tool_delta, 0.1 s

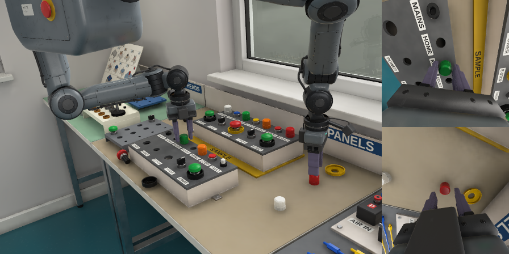R 309 550 969, 0 100 0, 46 0 89, 45. L -76 512 1192, -1 100 -1, 98 1 19, 36. Base. Camera 601, -4 37 93, 100 10 0

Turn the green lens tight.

R500500500 L500500500500500446500
